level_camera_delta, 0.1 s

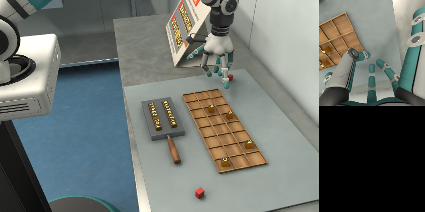R 178 582 940, -5 100 -3, 88 5 48, 24, tips 0 -20 146, 112 -36 129, 12 16 147, -12 16 147, -112 -37 130. Base. Camera 656, -2 61 79, 100 4 0

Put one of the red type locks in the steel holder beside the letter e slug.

R536500523501500499501i499500501m500500500r500500500l500500500 B500500500
